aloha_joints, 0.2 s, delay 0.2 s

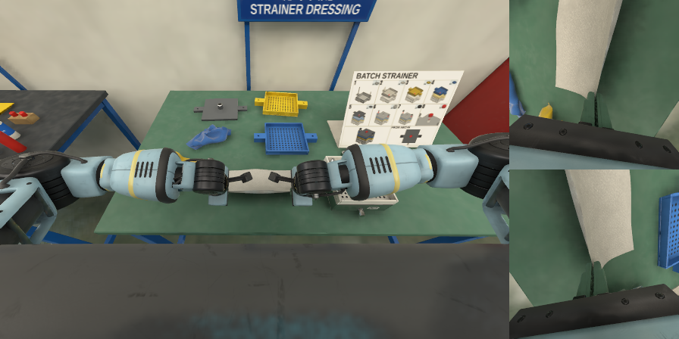R joints 98 36 -108 120 -132 74 4, 431 -136 45, 34 0 -94, 94 -1 34, 2. L joints 88 32 -97 117 46 -82 -1, 432 102 46, 34 -1 -94, -94 1 -34, 2. Torso joints 464. Base. Head 0 54. Camera 149 0 572, 58 0 -81, 0 -100 0
[1.544, 0.565, -1.690, 2.041, 0.806, -1.424, -0.009, 0.02, 1.708, 0.634, -1.885, 2.087, -2.296, 1.293, 0.078, 0.02, 0.464, 0.000, 0.000, 0.000, -0.001, 0.950]

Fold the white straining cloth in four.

[1.485, 0.567, -1.746, 2.110, 0.647, -1.453, 0.087, 0.03, 1.655, 0.636, -1.943, 2.161, -2.471, 1.324, 0.198, 0.03, 0.465, 0.000, 0.000, 0.000, -0.003, 0.950]
